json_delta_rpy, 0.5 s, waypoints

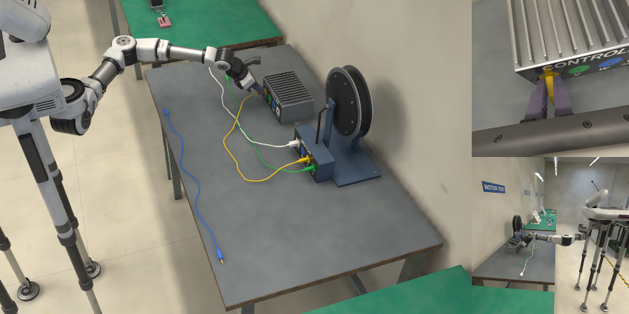R 953 90 56, 65 -6 -76, -9 -100 0, 11. Base. Camera 249 -1372 1222, 27 67 -69, 92 -38 -1

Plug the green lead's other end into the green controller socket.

{"arm": {"position": {"x": -0.3, "y": -0.5, "z": -0.1}, "rotation": {"roll": 0.0, "pitch": -0.1, "yaw": -0.1}, "grip": 0.21}, "base": {"forward": -0.1, "left": 0.0, "turn_left": 0.0}}
